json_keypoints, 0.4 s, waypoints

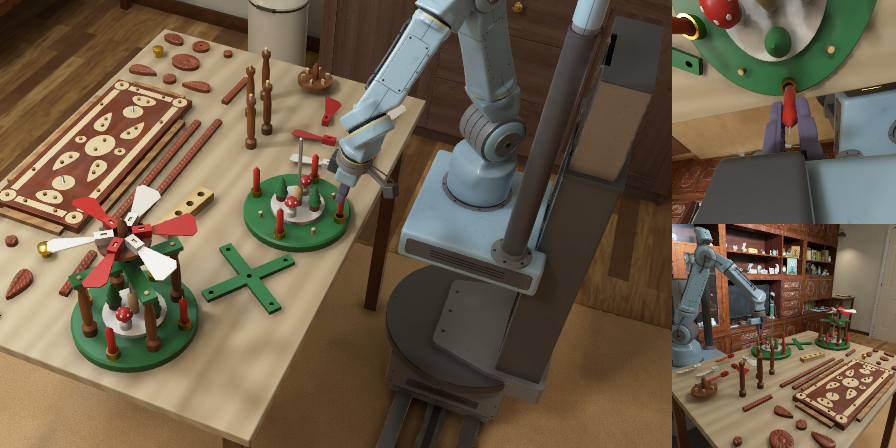R 291 340 94, 18 0 -98, -2 -100 0, 12. Base. Camera -42 1494 1163, 20 -69 -69, -93 -35 8
{"arm": {"points": [269.8, 340.4, 212.2, 291.2, 356.1, 94.0, 290.7, 323.8, 94.0]}, "base": [0.0, 0.0, 0.000]}

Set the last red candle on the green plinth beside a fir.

{"arm": {"points": [270.3, 341.9, 210.3, 291.5, 351.3, 92.1, 291.1, 331.3, 92.1]}, "base": [0.0, 0.5, 0.000]}
